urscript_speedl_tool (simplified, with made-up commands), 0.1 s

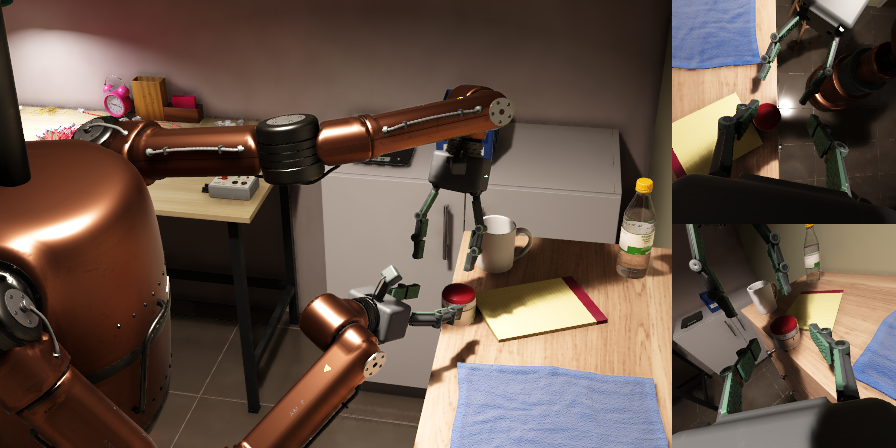R 132 951 1335, 66 35 67, 71 0 -70, 85. L 159 894 1399, -20 90 -38, -88 0 48, 85. Camera 1976, -2 51 86, 100 4 0

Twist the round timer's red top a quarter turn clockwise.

right: speedl(in_tool([0.016, 0.003, -0.061, 0.00, 0.00, 0.00]), a=5)
right: rq_move(97)
left: speedl(in_tool([0.034, 0.051, -0.032, 0.00, 0.00, 0.00]), a=5)
left: rq_move(97)
